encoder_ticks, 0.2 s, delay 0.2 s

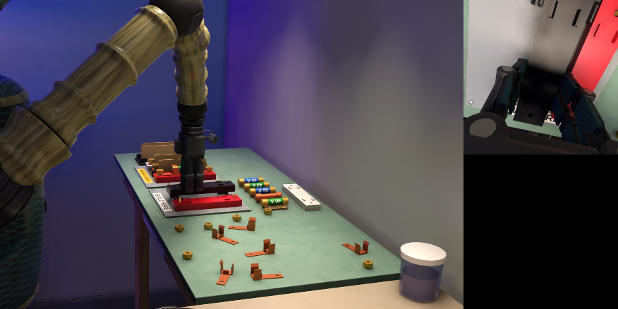R joints 131 -10 47 92 -38 -52 73, 656 243 56, 1 -1 -100, -12 -99 1, 46. Torso joints 561. Base. Camera -19 -1398 621, 42 87 -26, 90 -43 3
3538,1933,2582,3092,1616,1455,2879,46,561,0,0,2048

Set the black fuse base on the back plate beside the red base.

3531,1928,2577,3093,1612,1465,2882,40,562,0,0,2048
